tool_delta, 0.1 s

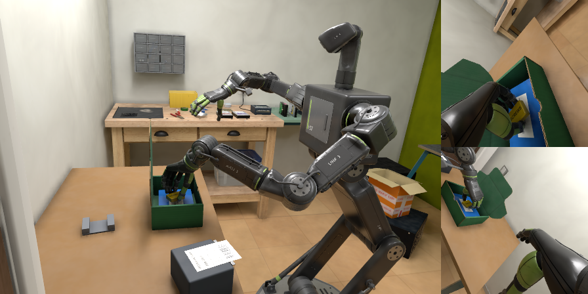R -43 299 1288, -34 94 0, -75 -28 -60, 96, tips 15 -20 118, 21 113 120, 4 114 121, -12 115 117, -28 112 96. L -124 486 933, -27 95 -17, 52 -1 -85, 34, tips 15 -20 124, 21 -69 126, 4 -69 125, -12 -62 121, -28 -65 109. Base. Camera 547, 2 32 95, 100 -5 0

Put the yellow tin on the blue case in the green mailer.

R500500500500500500499t500501500i500500500r500500500l500500500 L502500507500499500485t501498500i500503500m500501500r500500500l500500500 B500500500
